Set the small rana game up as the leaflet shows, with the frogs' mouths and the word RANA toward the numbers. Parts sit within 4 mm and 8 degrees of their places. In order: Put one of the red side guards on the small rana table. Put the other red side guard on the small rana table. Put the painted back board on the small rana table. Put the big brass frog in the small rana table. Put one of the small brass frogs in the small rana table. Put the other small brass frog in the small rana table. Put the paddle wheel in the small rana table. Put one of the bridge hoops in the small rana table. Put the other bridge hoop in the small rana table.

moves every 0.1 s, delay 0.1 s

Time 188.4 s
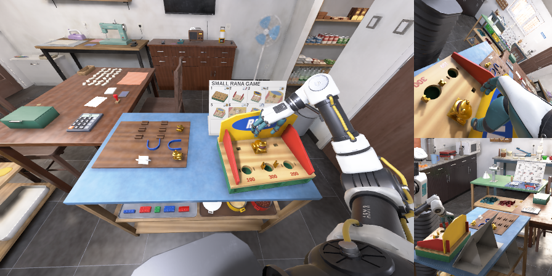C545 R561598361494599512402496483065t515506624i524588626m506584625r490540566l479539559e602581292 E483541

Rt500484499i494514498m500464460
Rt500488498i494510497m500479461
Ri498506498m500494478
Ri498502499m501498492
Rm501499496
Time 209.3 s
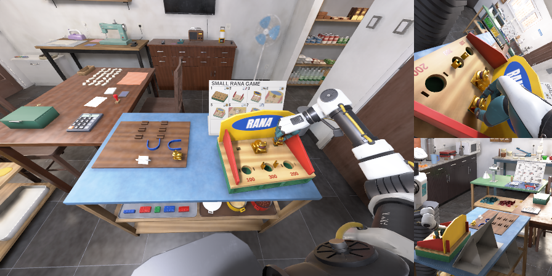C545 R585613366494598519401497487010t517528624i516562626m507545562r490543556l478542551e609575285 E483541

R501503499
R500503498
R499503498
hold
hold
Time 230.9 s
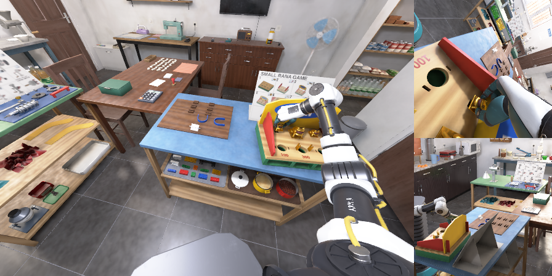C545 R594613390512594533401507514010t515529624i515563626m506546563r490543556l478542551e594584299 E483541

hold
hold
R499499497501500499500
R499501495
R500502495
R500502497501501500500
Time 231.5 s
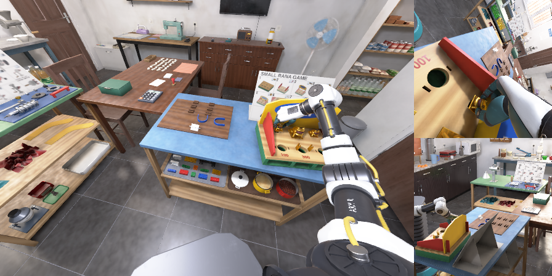C545 R594614389512593533401508514010t515529624i515563626m506546563r490543556l478542551e596585298 E483541

R500502498
R499503498
hold
hold
hold
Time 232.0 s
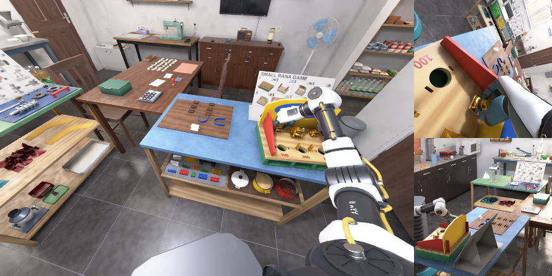C545 R594615389513593534401508515010t514529624i515563626m506546563r490543556l478542551e596585297 E483541

R500498499t503517495i503484494
R500495499
R499493498
R499492498
R499492498
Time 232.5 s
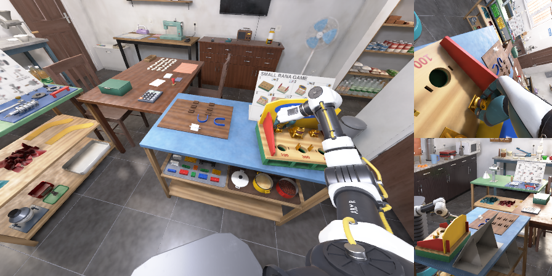C545 R594614389513593534401508515010t516529624i516563625m506546563r490543556l478542551e596584297 E483541

hold
hold
hold
hold
R498500499
R498502499499500500500
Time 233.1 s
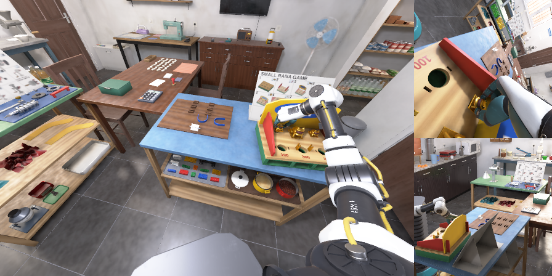C545 R594613389513593534401508515010t516529624i516562625m506546563r490543556l478542551e596584297 E483541

R498505499
R499504499
R499502499
hold
hold
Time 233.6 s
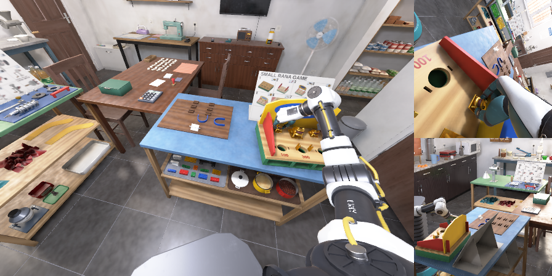C545 R594615390513594533401508515010t516529624i516562625m506546563r490543556l478542551e595585298 E483541

R499498499
R499495499
R499493498
R499492498
R499493498
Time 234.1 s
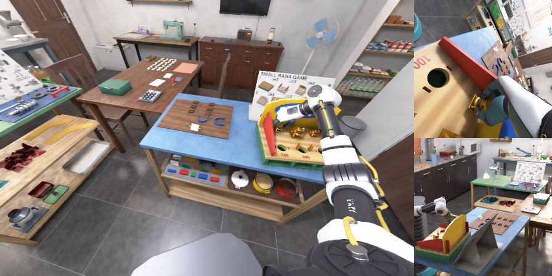C545 R594614390513594533401508515010t516529624i516562625m506546563r490543556l478542551e595584298 E483541

R499494498
hold
R499497498
hold
hold
R501499498
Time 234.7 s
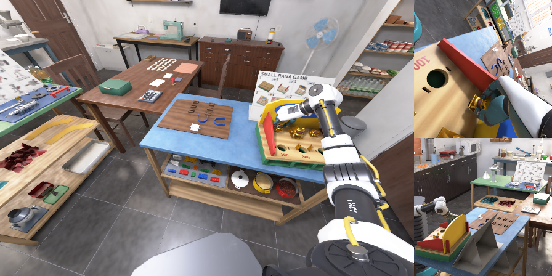C545 R594613390512594533401508515010t516529624i516562625m506546563r490543556l478542551e595584298 E483541

R502501498
R502503498
R501503498
R500503498
R499502498
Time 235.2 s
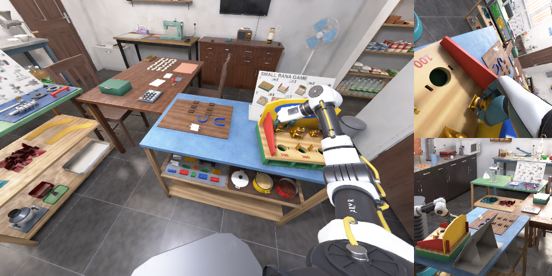C545 R595615390512594533401508515010t516529624i516562625m506546563r490543556l478542551e595585298 E483541

R499502499
hold
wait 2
R499499499
R499496499
R499494499
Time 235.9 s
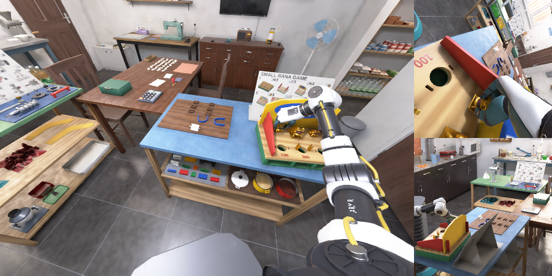C545 R595615390513594533401508515010t516529624i516562625m506546563r490543556l478542551e595585299 E483541

R499492499
R499492498
hold
hold
R499497498
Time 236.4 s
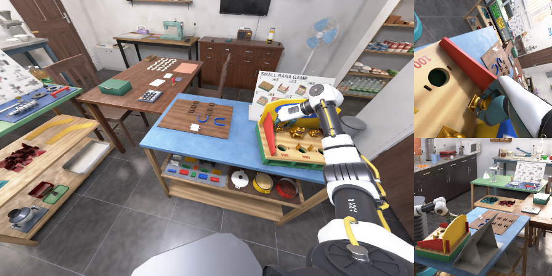C545 R595613390513594533401508515010t516529624i516562625m506546563r490543556l478542551e595584299 E483541

hold
hold
R499500499
R498503500
R498505500
R498505500t500518494i502485495
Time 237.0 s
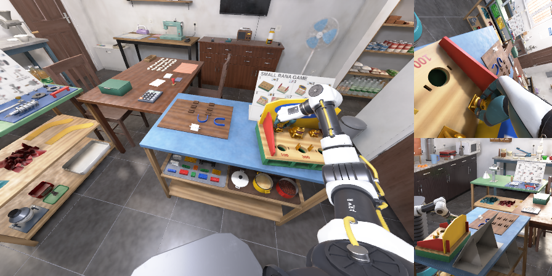C545 R594615390512594533401508515010t516529624i516562625m506546563r490543556l478542551e594585299 E483541

hold
hold
R500501499
R500501499500501500500
hold
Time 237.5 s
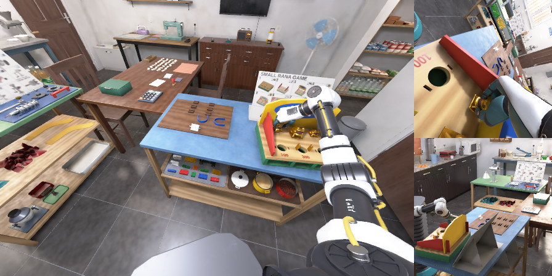C545 R595615390513594533401508515009t515530624i515564625m506546563r490543556l478542551e594585299 E483541

Rt502516496i503483495
hold
R499499499
R499497499
R499494499
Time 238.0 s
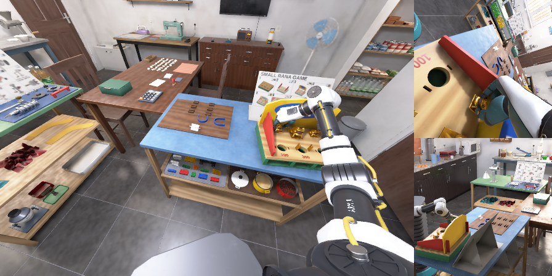C545 R595615390513594533402508516010t515530624i516564626m506546562r490543556l478542551e594585299 E483541

R499493499
R499492498
R499493498
hold
hold
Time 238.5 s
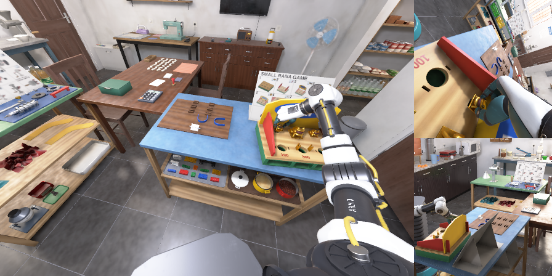C545 R594613390513594533402508516009t516530624i516564626m506545562r490543556l478542551e594584299 E483541

hold
R499498495
R498499493
R499501493
R499502496
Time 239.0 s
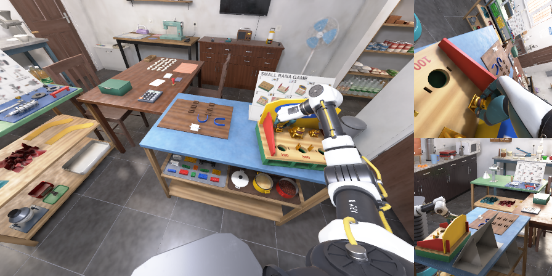C545 R594614389513594533402508516009t516530624i516564626m506545562r490543556l478542551e596584297 E483541

R499503498
R499503499
R499502498
hold
hold
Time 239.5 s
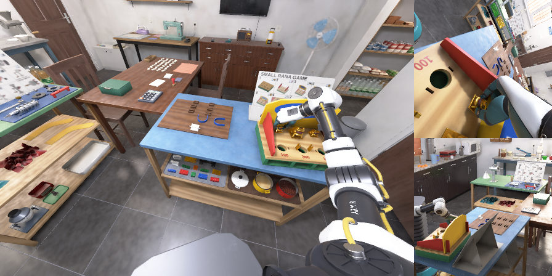C545 R594615389513593533402508516010t515530624i516563626m506545562r490543556l478542551e597585297 E483541

hold
R499498499
R499495499
R499493499
R499492499
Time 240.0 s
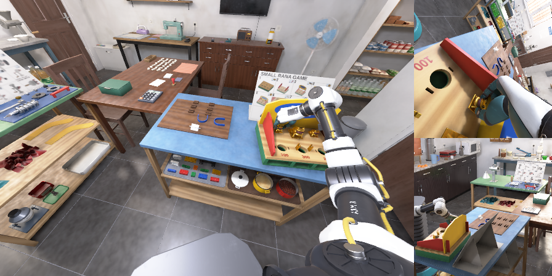C545 R594614389513594533402508516009t516530624i516563626m506545562r490543556l478542551e596584297 E483541

R499493498
R499494498
hold
hold
hold
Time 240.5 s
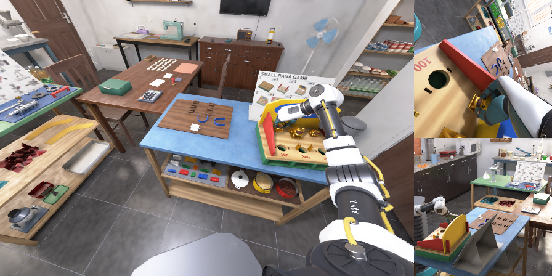C545 R594613389513594533402508516009t516530624i516563626m506545562r490543556l478542551e596584297 E483541

R499500500500501499500
R498501502
R498503502
R499503500
R499503499
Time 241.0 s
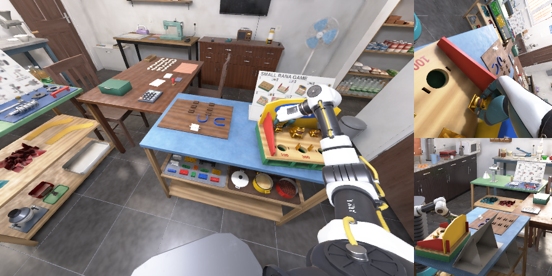C545 R594615390514594532402509516009t516530624i516563626m506545562r490543556l478542551e595585298 E483541

R499502498
R499502498
hold
hold
R499497498t503516494
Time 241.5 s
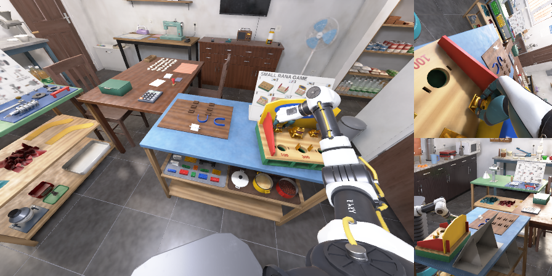C545 R594615390514593533402509517009t515530624i516563626m506545562r490543556l478542551e595585298 E483541

R499493498
R499489498
R499487499
R499490498
R499494498
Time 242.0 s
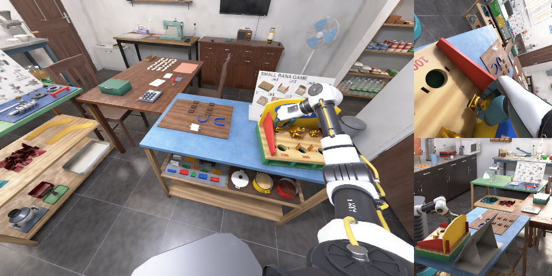C545 R594612390514593533402509516009t517530624i516563626m506545562r490543556l478542551e595584299 E483541

hold
hold
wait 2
R499498498499499501500
R500499498498499501500
R500499499497498501500
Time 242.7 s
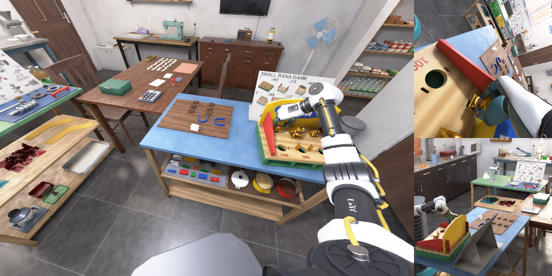C545 R594612390513594532402508516009t517530624i516563626m506545562r490543556l478542551e594584300 E483541

R500499499497498501500
R500499499497498502500
R500499498497498502500
R499499498497498501500
R500499498497498501500
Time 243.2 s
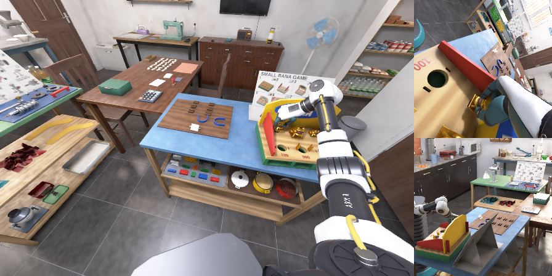C545 R594613390509596527401506512009t517530624i516563626m506545562r490543556l478542551e590582304 E483541

R500500498497498501500
R499499498498498502500
R499499498498498501500
R500500498498499501500t501515496i502483494
R499502498
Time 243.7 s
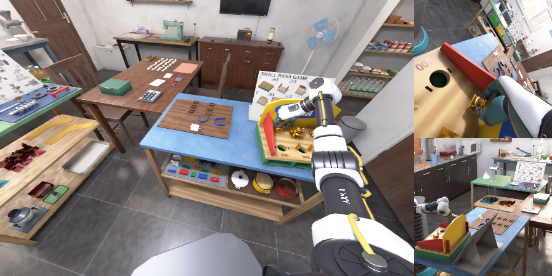C545 R594614390506597523400505508009t517530624i516563626m506545562r490543556l478542551e587580308 E483541

R499503498
R499503498
R499502498
hold
hold
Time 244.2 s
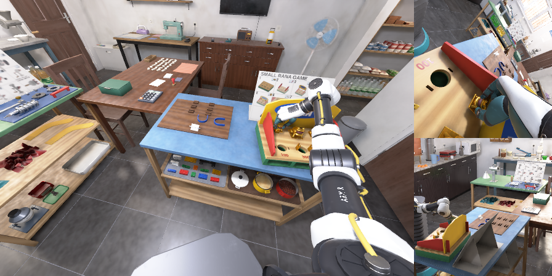C545 R595615390506597523400504508010t516530624i516563625m506545562r490543556l478542551e586580309 E483541

R499498498
R499495498
R499493498
R499492498
R499492497
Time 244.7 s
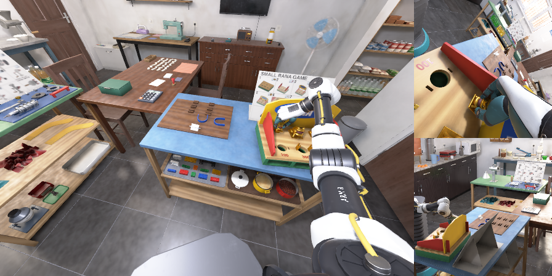C545 R594614390506597522400504508010t516530624i516563625m506545562r490543556l478542551e586580308 E483541

hold
hold
hold
R498499497500499500500
R497500496500498501500
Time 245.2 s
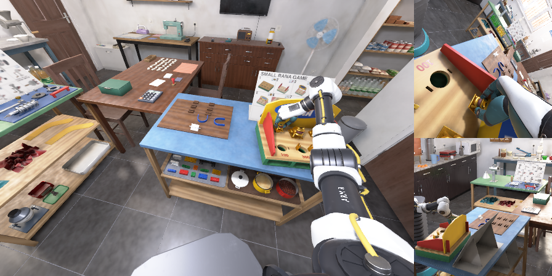C545 R594613390506597522400504508010t516530624i516563625m506545562r490543556l478542551e587580308 E483541

R497502496500498501500
R498503496
R499503497
R499503498
hold
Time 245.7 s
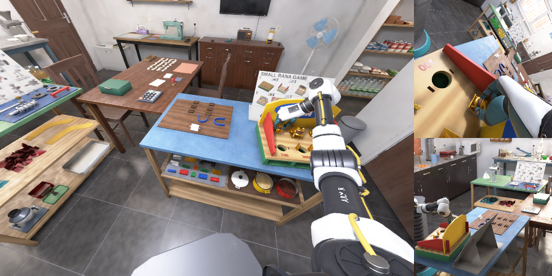C545 R594615389505597523400503506010t516530624i516563625m506545562r490543556l478542551e587580308 E483541

hold
R499499498
R499496498
R499494498
R499493498t500516495
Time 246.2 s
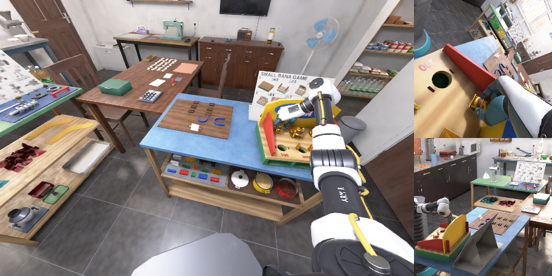C545 R594614389504597522400503506010t516530624i516563625m506545562r490543556l478542551e587580308 E483541

R498493498
R498494498
hold
R499497498
hold
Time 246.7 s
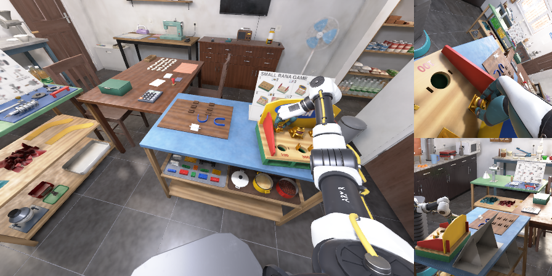C545 R594613389505597522400503506010t516530624i516563625m506545562r490543556l478542551e587580308 E483541

hold
R501499499
R503500500500500499500
R502502499
R500503498
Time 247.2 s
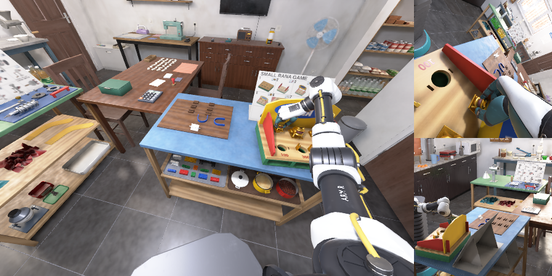C545 R595614390505597522400504506010t515530624i516563625m506545562r490543556l478542551e586579309 E483541

R499503498
R500503498
R499503498
hold
hold
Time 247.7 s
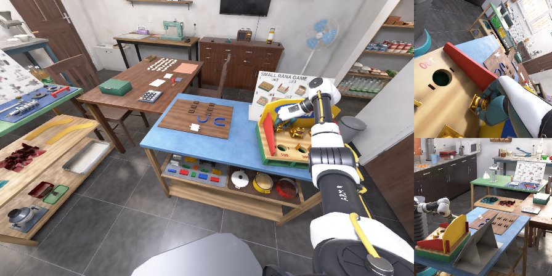C545 R595615390505597522400504506009t515530624i516563625m506545562r490543556l478542551e586579310 E483541

hold
R500499498
R500497498
R500495498
R499493498
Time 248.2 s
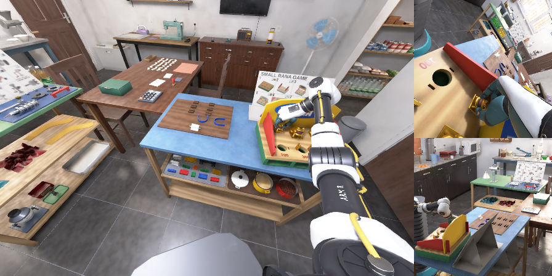C545 R595614390505597522400504506009t515530624i516563625m506545562r490543556l478542551e586579310 E483541

R499492498t503516495
hold
hold
hold
hold
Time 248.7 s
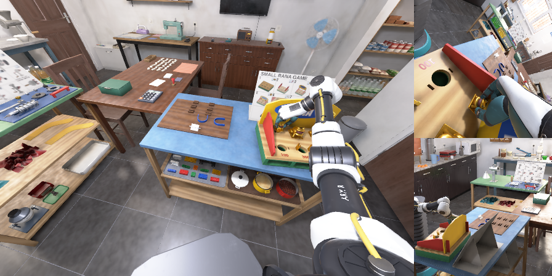C545 R595613390505597522400504506009t516530624i516563625m506545562r490543556l478542551e586579310 E483541

hold
hold
R498497497501500500500
R498498497503500500500
R499498497504500500500
R499499497504500499500
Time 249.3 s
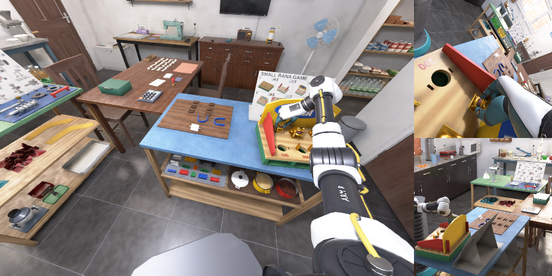C545 R595613390505597524400504506009t516530624i516563625m506545562r490543556l478542551e588580307 E483541

R498498497504500499500
R498498497504500500500
R498498497504501500500
R499498497505501500500
R499498497505500500500
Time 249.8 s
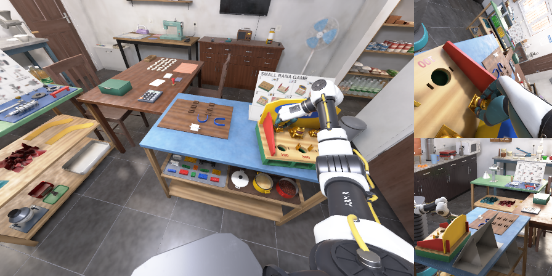C545 R594613389506595530400504507009t516530624i516563625m506545562r490543556l478542551e592582302 E483541

R499498497504500500500
R498498498504500500500
R498498498504500499500
R498499498504500499500t500516495
R499498497504501500500
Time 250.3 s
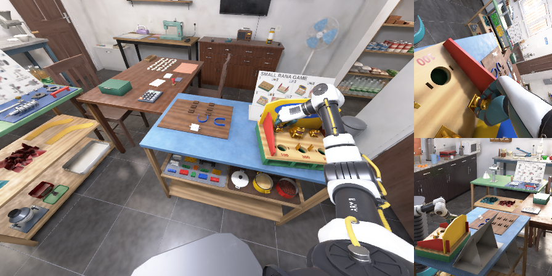C545 R594613389507593537400505507009t516530624i516563625m506545562r490543556l478542551e596583298 E483541

R498498497504501500500
R499498498503500500500
R499498498503500500500
hold
hold
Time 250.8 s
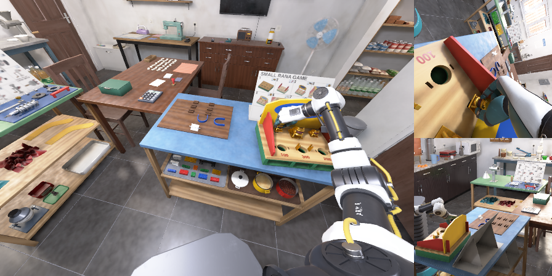C545 R594614389507591542400504509009t516530624i516563625m506545562r490543556l478542551e600583294 E483541

hold
R499500499
R500502500501500499500
R499503500
R499502499
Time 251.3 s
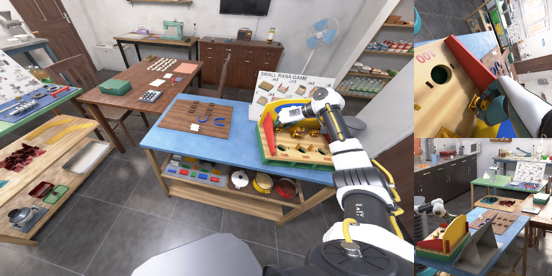C545 R594615390508590542400505509009t516530624i516563625m506545562r490543556l478542551e599584294 E483541

R499502499
R499502498
R499501498
hold
hold
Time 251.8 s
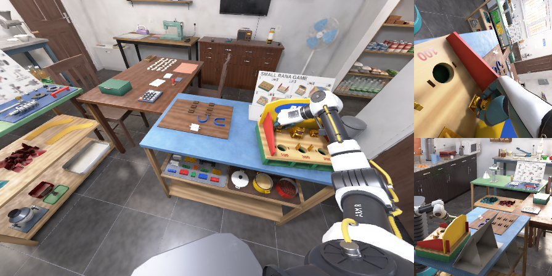C545 R594617390508590542400505509009t516530624i516563625m506545562r490543556l478542551e599584294 E483541

R499501499
R499504499
R499506499
R499505498
R499503498
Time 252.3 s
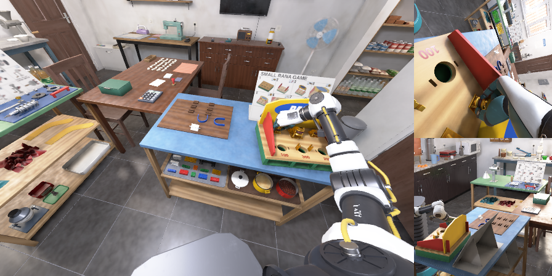C545 R594619390508590543400505509009t516530624i516563625m506545562r490543556l478542551e599585294 E483541

Rt501512497i502487496
Rt501504499i501496499
Rt501499500i500501500
Rt500497500i500503500
Rt500495500i500505500
Rt500491500i500510500m500499505r500498504l500499503
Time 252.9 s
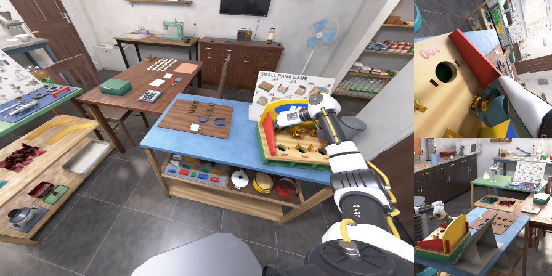C545 R594620390508590543400505509015t515526624i516566625m506545562r490543556l478542551e599585294 E483541

Rt500491500i499511500m500499506r500499504
Rt500495501i499506500m500500506r500498507l501498506
Rt500499500i500501500m500500506l500499503
Ri500498500m500499505r500500504
R500497498m500499504r500500502l500500502
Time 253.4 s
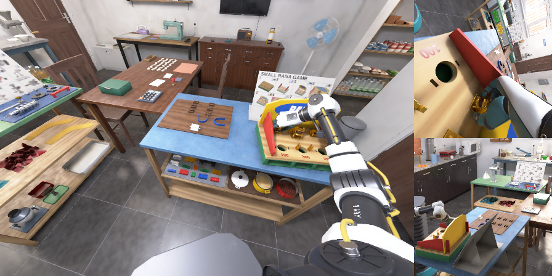C545 R594620390508590543400505509025t515519624i515575626m506544572r490541563l478540556e599585294 E483541

R500493498m500499503r500500502
R500488498
R499480499r500500502l501500502
R499476499
R498477499
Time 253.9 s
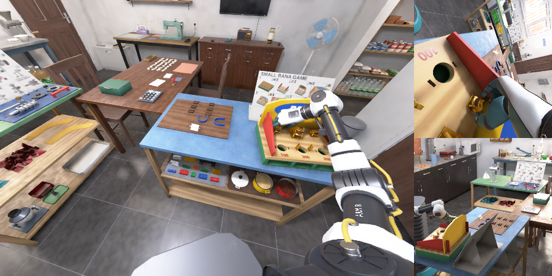C545 R594614390508590543400505509024t515520624i515574625m506543574r490541566l479539559e599583294 E483541

R499483498
R499489498
hold
Rr500499500
hold
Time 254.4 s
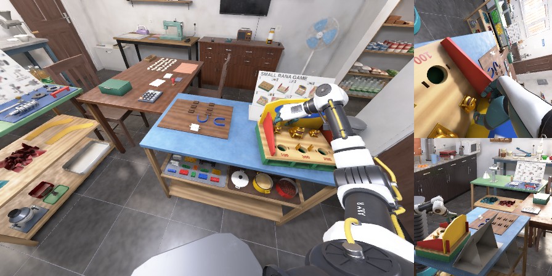C545 R594610390508590543400505509024t515520624i515574625m506543574r490540566l479539559e600582295 E483541

hold
R498488497498503500500t500499500i500501500
R496477496495506501500
R492463495492510502500
R487458494490514503500
R479460496489517504500
R471468500490518505500
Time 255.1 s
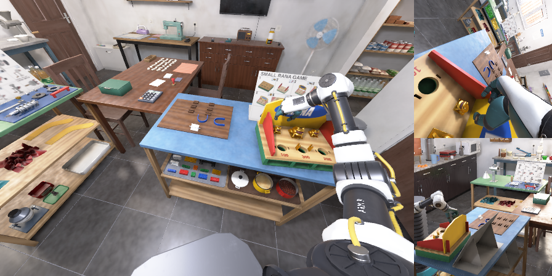C545 R591597388511595531403504523025t515519624i515575626m506543574r490540566l479539559e597579299 E483541

R461483507491518507500
R454495513493517507500
R449505519494518507500
R448509522496518507500
R449512524497519506500
